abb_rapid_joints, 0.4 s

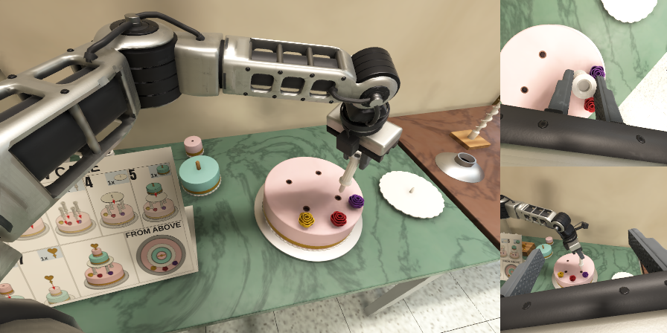R joints 5 57 75 135 -59 87 -7, 259 -308 556, 76 63 -16, 65 -73 22, 110. L joints 91 6 -96 79 -103 68 43, 516 -76 233, 31 -21 -93, -55 -83 0, 27. Torso joints 458. Base. Head 18 46. Camera 116 25 572, 66 21 -72, 31 -95 0
T_ROB_R: MoveAbsJ [5.0,57.0,74.8,134.8,-59.1,86.6,-6.9], vmax, fine, tool0;
T_ROB_R: g_MoveTo 110.0;
T_ROB_L: MoveAbsJ [90.7,6.3,-95.6,79.2,-102.8,68.0,42.7], vmax, fine, tool0;
T_ROB_L: g_MoveTo 26.9;
Set_torso [458.0];
Set_base [0.0,0.0,0.0];
Set_head [18.0,46.2];

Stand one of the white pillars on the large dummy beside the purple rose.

T_ROB_L: MoveAbsJ [89.7,6.3,-96.4,79.5,-103.9,67.1,43.3], vmax, fine, tool0;
T_ROB_L: g_MoveTo 17.5;
Set_head [18.0,46.1];
